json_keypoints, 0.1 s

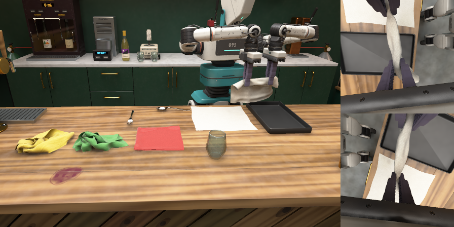R 427 -40 1086, 0 0 -100, 100 2 0, 8. L 428 91 1088, 0 -1 -100, -100 1 0, 18. Base. Camera 1549 -702 1463, -89 21 -40, 22 97 1
{"right": {"points": [426.5, -40.0, 1206.2, 412.5, -40.3, 1086.2, 440.8, -39.7, 1086.2]}, "left": {"points": [428.4, 91.5, 1207.5, 409.2, 90.9, 1087.6, 446.9, 90.7, 1087.5]}, "base": [0.0, 0.0, 0.000]}

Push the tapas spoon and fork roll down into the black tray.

{"right": {"points": [426.8, -39.8, 1206.5, 413.5, -40.1, 1086.5, 440.4, -39.7, 1086.5]}, "left": {"points": [428.1, 91.6, 1207.9, 410.5, 90.9, 1087.9, 445.1, 90.7, 1087.8]}, "base": [0.0, 0.0, -0.025]}
